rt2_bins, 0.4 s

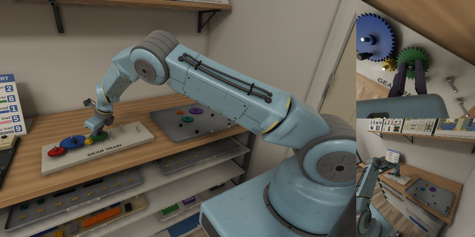R 672 391 55, 27 28 -92, 71 -70 0, 18. Camera -67 413 455, 78 -42 -45, -47 -88 1

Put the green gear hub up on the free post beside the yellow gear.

0 129 127 128 128 128 128 155
